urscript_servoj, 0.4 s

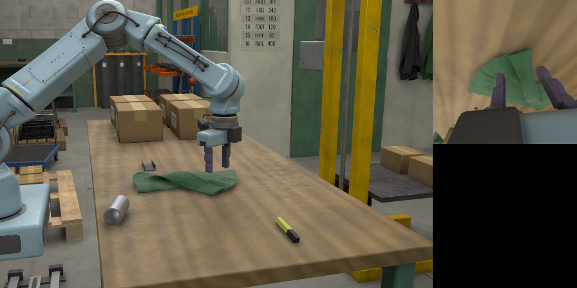R joints -21 47 -47 91 20 70 1, 614 -69 72, 0 0 -100, -84 -54 0, 50. Torso joints 496. Base. Camera 285 -1154 369, 27 94 -21, 96 -27 0
servoj([-0.3720, 0.8255, -0.8225, 1.5861, 0.3446, 1.2165, 0.0166])
rq_move(79)
set_torso([0.496])
set_base([0.000, 0.000, 0.0000])

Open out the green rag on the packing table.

servoj([-0.3612, 0.8419, -0.7963, 1.6157, 0.3952, 1.1514, -0.0049])
set_base([0.000, 0.000, 0.0001])
